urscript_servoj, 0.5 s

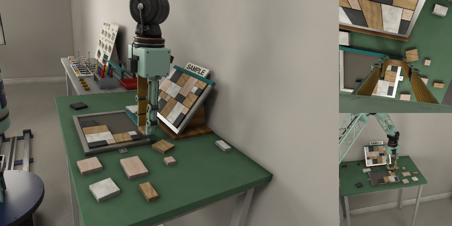R joints 50 49 91 0 39 -52, 587 -663 60, 1 -2 -100, 4 -100 2, 50. Torso joints 164. Base. Camera 309 -1283 384, 46 80 -38, 88 -47 8
servoj([0.8716, 0.8524, 1.5800, -0.0030, 0.6875, -0.9103])
rq_move(183)
set_torso([0.164])
set_base([0.000, 0.000, 0.0000])

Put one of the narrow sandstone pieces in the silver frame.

servoj([0.8689, 0.8473, 1.5935, -0.0067, 0.6991, -0.8602])
rq_move(188)
set_base([0.000, 0.000, 0.0001])
